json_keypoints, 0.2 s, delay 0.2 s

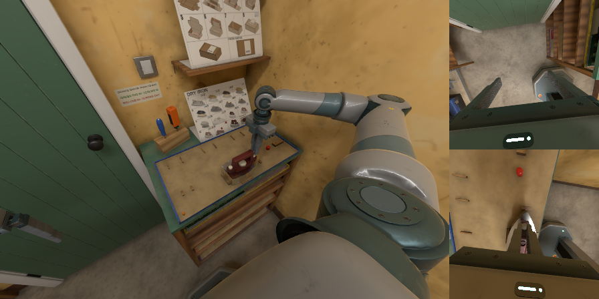R 459 -451 118, 0 0 -100, -100 1 0, 13. L 498 343 142, 0 0 -100, 0 -100 0, 128. Base. Head -34 44. Camera 124 -48 620, 59 -40 -70, -56 -83 0
{"right": {"points": [460.0, -450.7, 238.4, 475.8, -450.8, 118.3, 443.2, -450.5, 118.5]}, "left": {"points": [498.6, 343.1, 261.6, 498.1, 269.2, 141.5, 498.0, 417.2, 141.6]}, "base": [0.0, 0.0, 0.000], "head": [-0.597, 0.774]}

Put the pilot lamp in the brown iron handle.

{"right": {"points": [450.8, -385.8, 307.4, 471.0, -386.1, 187.3, 430.0, -385.7, 187.4]}, "left": {"points": [496.2, 344.4, 262.7, 495.8, 270.2, 142.8, 495.7, 418.2, 142.7]}, "base": [0.1, 0.0, 0.000]}
